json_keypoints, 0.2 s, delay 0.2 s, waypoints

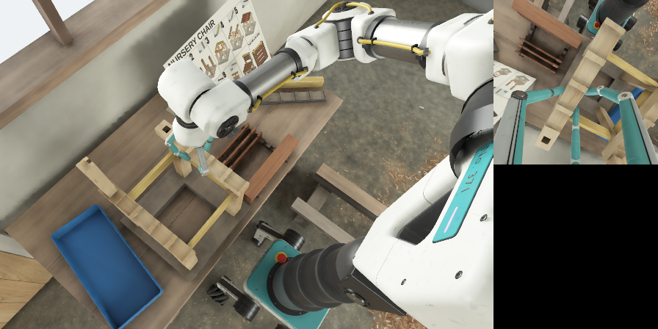R 431 -20 220, 0 0 -100, 0 100 0, 41, tips 0 -32 199, 21 12 198, -21 12 198. Base. Camera 176 205 966, 18 -36 -92, -79 -60 8
{"arm": {"points": [430.6, -20.3, 339.6, 430.9, -50.3, 219.6, 430.9, 10.3, 219.7], "thumb": [0.0, -31.6, 198.8], "index": [21.4, 11.8, 197.9], "middle": [-20.8, 11.9, 198.1]}, "base": [0.0, 0.0, 0.000]}

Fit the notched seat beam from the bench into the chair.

{"arm": {"points": [432.1, -15.9, 333.9, 431.2, -42.1, 214.5, 431.6, 4.2, 213.4], "thumb": [0.0, -14.6, 194.8], "index": [17.2, 0.0, 195.0], "middle": [-16.8, 0.0, 195.2]}, "base": [0.0, 0.1, 0.000]}
